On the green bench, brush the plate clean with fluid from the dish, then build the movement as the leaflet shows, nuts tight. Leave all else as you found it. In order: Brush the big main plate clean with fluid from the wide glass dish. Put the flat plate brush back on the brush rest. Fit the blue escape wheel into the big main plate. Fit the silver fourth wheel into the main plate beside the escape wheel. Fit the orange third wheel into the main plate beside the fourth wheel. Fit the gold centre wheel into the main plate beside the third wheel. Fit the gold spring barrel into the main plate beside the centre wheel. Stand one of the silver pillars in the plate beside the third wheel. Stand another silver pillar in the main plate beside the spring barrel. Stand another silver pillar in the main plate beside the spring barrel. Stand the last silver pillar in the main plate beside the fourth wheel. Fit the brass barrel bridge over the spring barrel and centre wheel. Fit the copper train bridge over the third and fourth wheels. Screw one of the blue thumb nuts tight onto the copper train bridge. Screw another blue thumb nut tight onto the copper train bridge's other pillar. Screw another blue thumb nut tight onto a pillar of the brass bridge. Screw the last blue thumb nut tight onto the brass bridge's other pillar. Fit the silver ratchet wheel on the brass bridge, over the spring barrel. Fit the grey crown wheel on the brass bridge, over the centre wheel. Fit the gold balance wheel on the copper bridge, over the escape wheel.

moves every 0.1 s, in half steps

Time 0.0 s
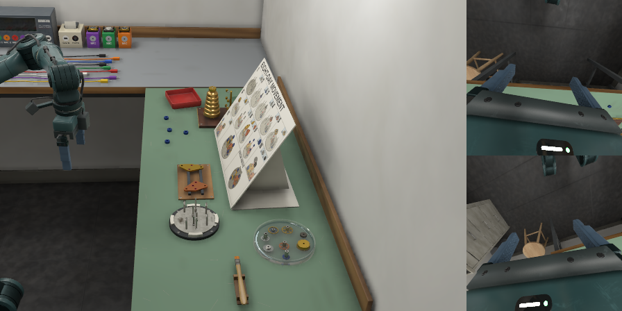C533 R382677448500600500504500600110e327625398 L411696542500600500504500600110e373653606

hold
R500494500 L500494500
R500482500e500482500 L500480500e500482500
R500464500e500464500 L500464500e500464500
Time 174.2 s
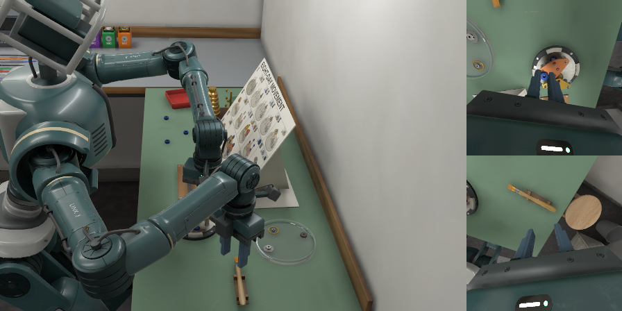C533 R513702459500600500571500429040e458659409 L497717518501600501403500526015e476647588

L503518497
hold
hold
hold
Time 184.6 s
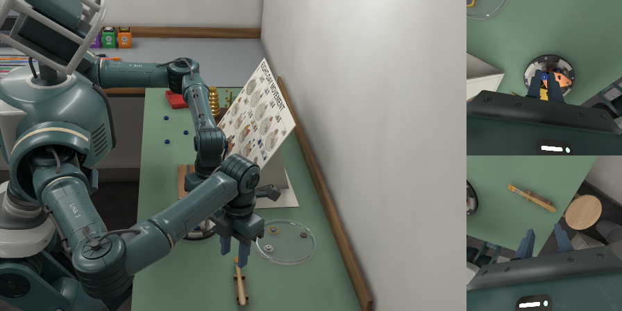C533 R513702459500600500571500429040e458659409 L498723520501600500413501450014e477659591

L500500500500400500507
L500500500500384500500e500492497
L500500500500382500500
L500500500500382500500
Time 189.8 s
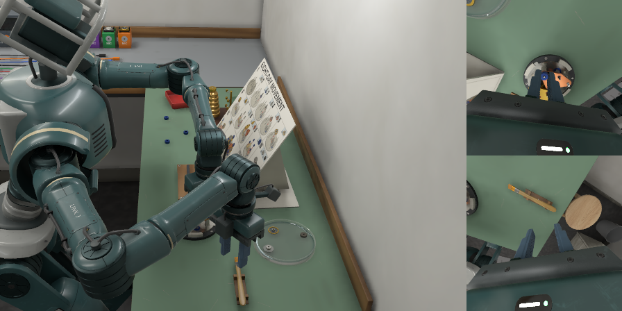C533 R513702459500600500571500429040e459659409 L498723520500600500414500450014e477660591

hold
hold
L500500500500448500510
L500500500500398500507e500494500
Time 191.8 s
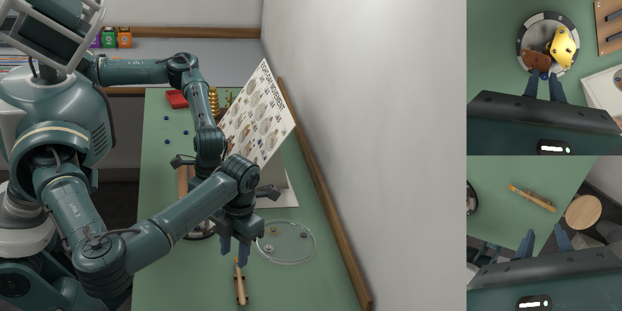C533 R513702459500600500571500429040e458659409 L498723520501600501543499590021e477655590

L500500500500384500500
L500500500499382499500
L500500500499382499500e499486499
L500500500500390500500
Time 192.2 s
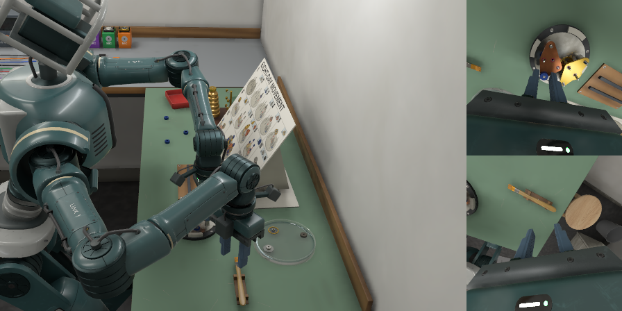C533 R513702459500600500571500429040e458659409 L498723520501600501457500590021e477653590

L500500500500430500500
L499500499500476500479
hold
hold
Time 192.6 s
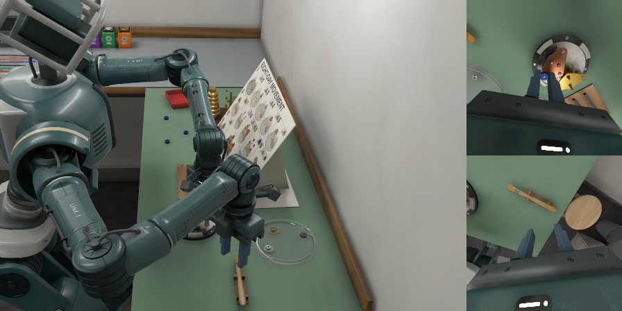C533 R513702459500600500571500429040e458659409 L498723520501600501431500572015e476652590

L500500500
L500500500499508501500
L500500500500550500500
L500500500500594500500e501506499
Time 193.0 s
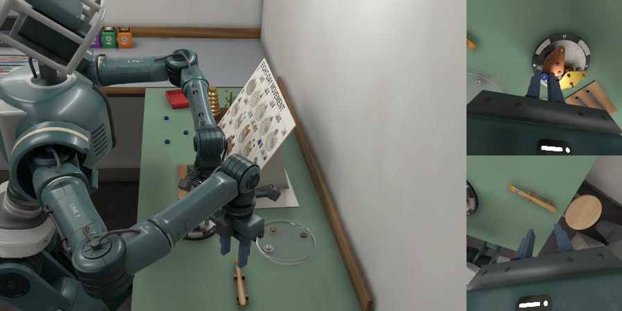C533 R513702459500600500571500429040e458659409 L498723520501600501444500583015e477653590

L500500500500612500500
L500500500500618500500
L500500500500618500500e500504503
L501500501500618500500
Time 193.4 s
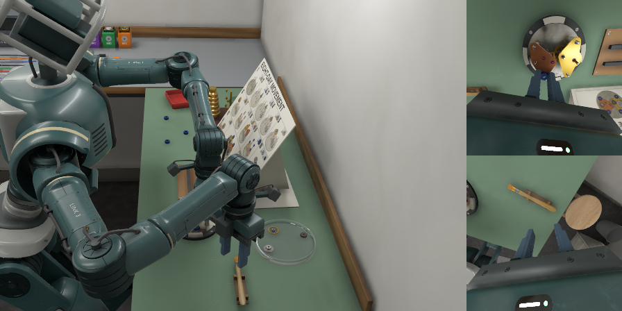C533 R513702459500600500571500429040e458659409 L498723520501600500529499596015e477655591

L501500501500616500500
L501500501500616500500e501506499
L500500500500618500500
L500500500501618499500
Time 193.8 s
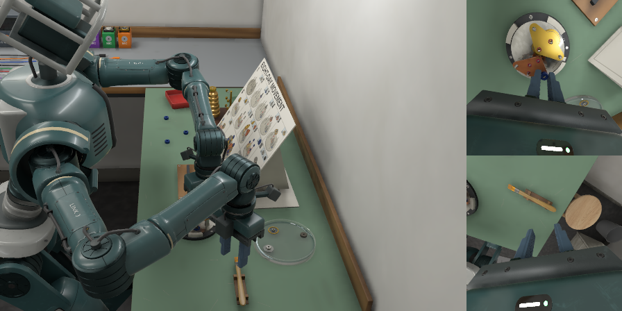C533 R513702459500600500571500429040e458659409 L498723520501600500593499538015e477656591

L501500499501618499500e500502497
L501500499500620500500
L501500499500618500500
L500500500500618500500e500502500
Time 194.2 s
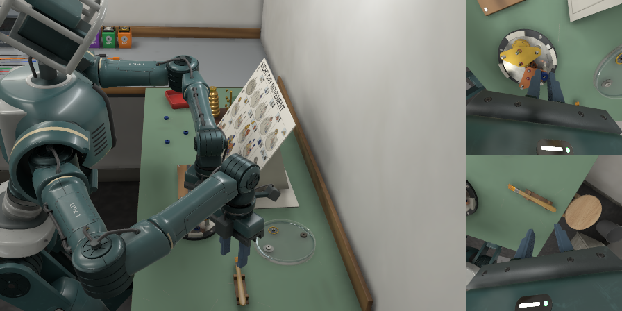C533 R513702459500600500571500429040e458659409 L498723520500600500587500451015e477658591

L500500500500618500500
L500500500501618499500
L500500500500616500500e500502500
L500500500500616500500
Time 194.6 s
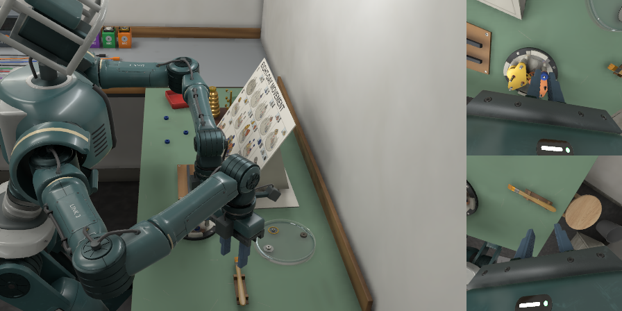C533 R513702459500600500571500429040e458659409 L498723520501600500516500401015e477659591

L500500500500618500500
L500500500500620500500e500502500
L500502500500618500500
L500502500500612500500
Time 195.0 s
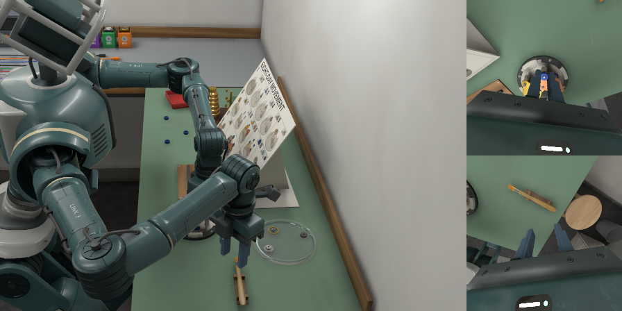C533 R513702459500600500571500429040e458659409 L498723520500600500442501419014e477660591

L500502500500570500500
L500500500500482500500
hold
L500500500
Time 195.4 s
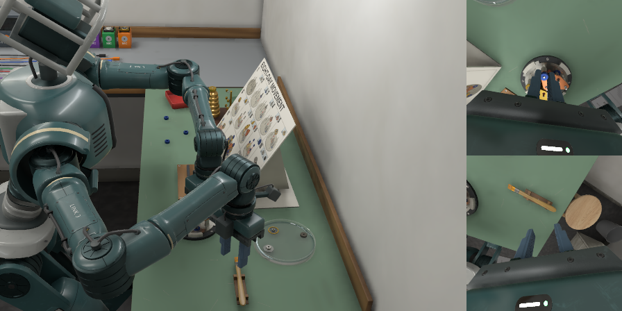C533 R513702459500600500571500429040e459659409 L498723520500600500424500435014e477661591

hold
hold
L500500500500500500510
L500500500500500500509
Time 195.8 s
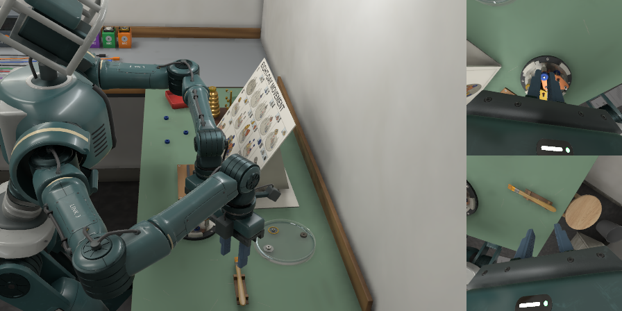C533 R513702459500600500571500429040e459659409 L498723520500600500424500435015e477661591

hold
hold
L500498500
L500488500
